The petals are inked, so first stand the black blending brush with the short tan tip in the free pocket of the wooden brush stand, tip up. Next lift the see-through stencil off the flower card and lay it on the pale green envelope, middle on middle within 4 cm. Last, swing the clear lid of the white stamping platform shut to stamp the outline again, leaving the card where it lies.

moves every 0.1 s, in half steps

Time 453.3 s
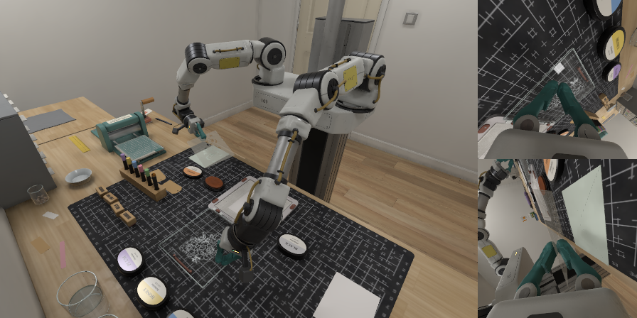C535 R463641488556537426477593530000e464556490 L486643342453588506413453512000e545553394

R501554511
R497548512
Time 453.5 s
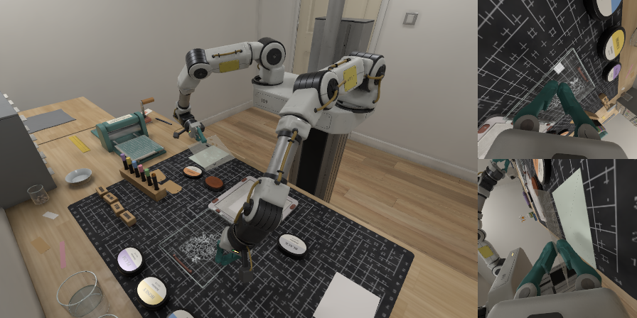C535 R463645489556537426477593529000e464561493 L486643342453588506413453512000e545553394

R497538510
R498526506
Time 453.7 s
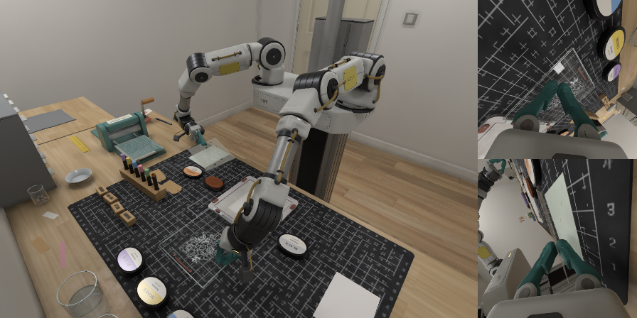C535 R462650490556537426477593530000e464565495 L486643342453588506413453512000e545553394

R499514502
hold
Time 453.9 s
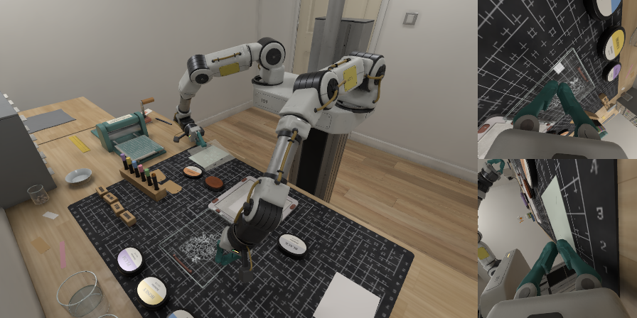C535 R462651490556537426477593530000e464567495 L486643342453588506413453512000e545553394

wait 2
R504498501500500500510
R504498501500500500506
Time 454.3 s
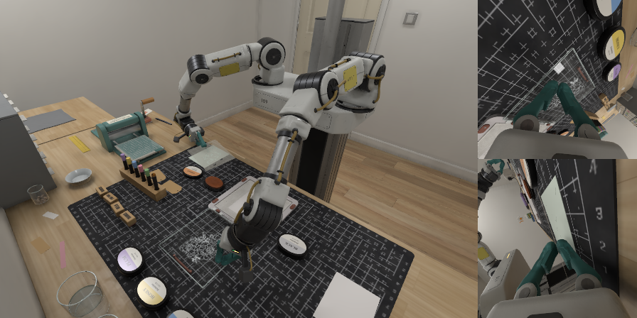C535 R462652490556538426477593530000e464567495 L486643342453588506413453512000e545553394

hold
hold
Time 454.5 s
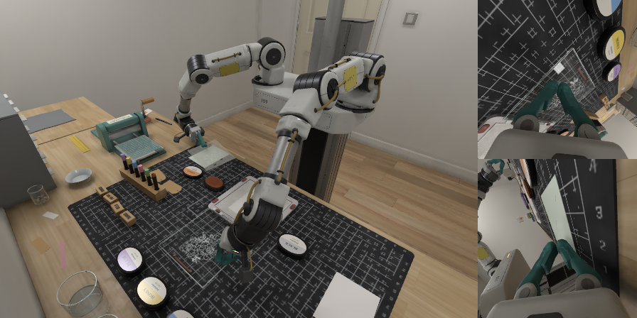C535 R462652490556537426477593530005e464567495 L486643342453588506413453512000e545553394

hold
hold
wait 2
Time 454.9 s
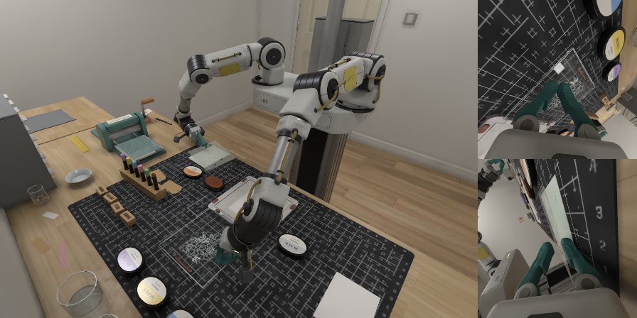C535 R462652490556538426477593530012e464567495 L486643342453588506413453512000e545553394

R494498509
R487498519
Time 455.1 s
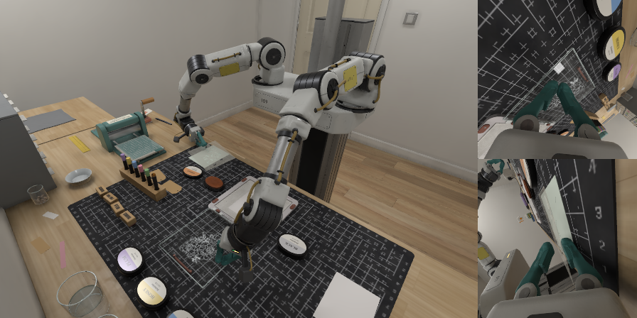C535 R462652490556538426477593530012e464567496 L486643342453588506413453512000e545553394

R480496530
R479494534
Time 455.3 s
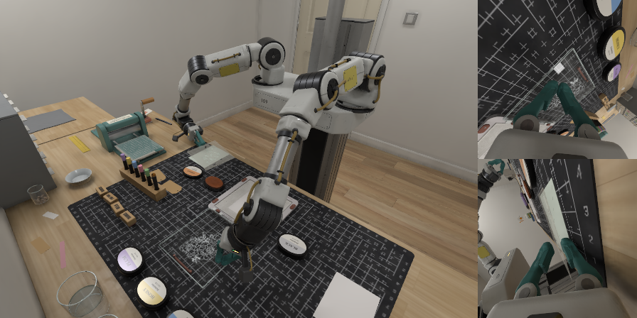C535 R460651493556537426477593530012e464568498 L486643342453588506413453512000e545553394

R480480530
R486468521e496478514
